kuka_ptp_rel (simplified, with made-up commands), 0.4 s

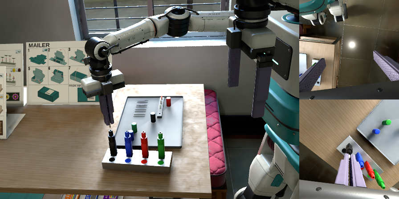R joints 97 8 -106 39 -74 86 100, 629 -137 961, 0 0 -100, -95 -32 0, 4. L joints 153 48 -113 114 -43 99 -119, 310 208 1200, 0 0 -100, 0 100 0, 128. Torso joints 378. Base. Camera 599 831 1591, -10 -86 -51, -99 16 -7

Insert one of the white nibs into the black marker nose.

R: PTP_REL {A1 -0.71, A2 -0.03, A3 -0.15, A4 0.02, A5 -0.23, A6 -0.72, A7 0.05}
R: GRIP(0.2)
